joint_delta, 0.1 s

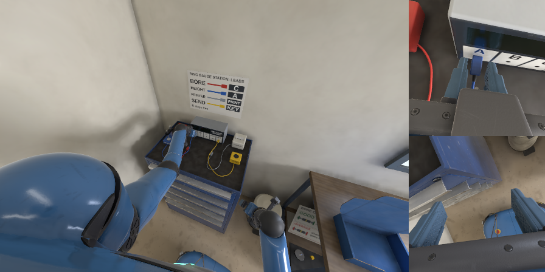R joints -27 -11 132 -2 -93 -140, 406 -60 69, 43 17 -89, -18 -95 -27, 94. L joints 23 41 49 17 -51 -26, 770 456 57, 68 4 -73, 6 -100 0, 28. Torso joints 796. Base. Camera 103 36 768, 66 32 -68, 44 -90 0

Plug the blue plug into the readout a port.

R499499502500500500500 L506461594493446513500
